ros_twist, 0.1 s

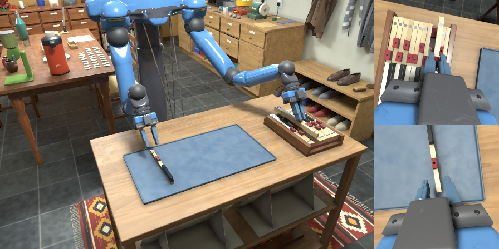R 580 -245 70, 59 2 -80, 3 -100 0, 34. L 760 387 117, 60 -2 -80, -3 -100 0, 12. Base. Camera 1559 -524 775, -78 35 -52, 43 90 -2

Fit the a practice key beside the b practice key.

right_twist: {linear: {x: 0.006, y: 0.002, z: -0.012}, angular: {x: 0.00, y: 0.00, z: 0.00}}
right_gripper: {position: 0.034}
left_twist: {linear: {x: 0.008, y: 0.007, z: -0.014}, angular: {x: 0.00, y: 0.00, z: 0.00}}
left_gripper: {position: 0.000}
cmd_vel: {linear: {x: 0.000, y: 0.000}, angular: {z: 0.00}}
